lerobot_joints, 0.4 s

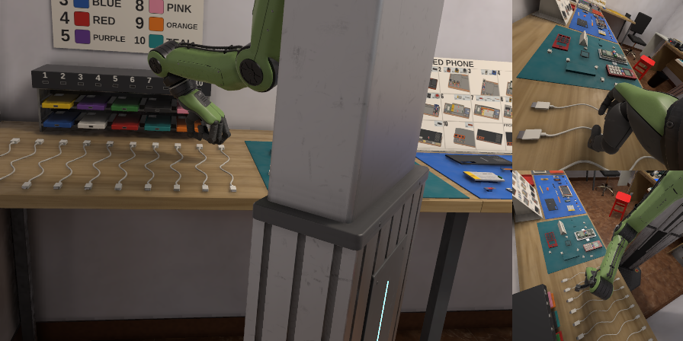R joints 16 22 73 -114 158, 403 -416 41, 17 -16 -97, -96 -26 -12, 12, tips 17 28 106, 18 67 108, 7 44 74, -10 40 66. Torso joints 800. Base. Camera -278 507 355, 48 -82 -31, -85 -52 7
{"j1.pos": 16.3, "j2.pos": 22.5, "j3.pos": 72.8, "j4.pos": -114.3, "j5.pos": 157.8, "grip.pos": 13, "thumb_x.pos": 17.2, "thumb_y.pos": 27.8, "thumb_z.pos": 106.4, "index_x.pos": 17.5, "index_y.pos": 66.6, "index_z.pos": 107.6, "middle_x.pos": 6.5, "middle_y.pos": 43.8, "middle_z.pos": 74.1, "ring_x.pos": -10.0, "ring_y.pos": 40.5, "ring_z.pos": 66.1, "t1.pos": 799.6, "forward.pos": 0.0, "left.pos": 0.0, "turn_left.pos": 0.0}

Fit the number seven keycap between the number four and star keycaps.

{"j1.pos": 16.1, "j2.pos": 22.5, "j3.pos": 73.1, "j4.pos": -114.4, "j5.pos": 157.9, "grip.pos": 13, "thumb_x.pos": 17.2, "thumb_y.pos": 27.8, "thumb_z.pos": 106.4, "index_x.pos": 17.5, "index_y.pos": 66.8, "index_z.pos": 107.6, "middle_x.pos": 6.5, "middle_y.pos": 43.8, "middle_z.pos": 74.2, "ring_x.pos": -10.0, "ring_y.pos": 40.4, "ring_z.pos": 65.5, "t1.pos": 799.6, "forward.pos": 19.5, "left.pos": -1.2, "turn_left.pos": -7.1}
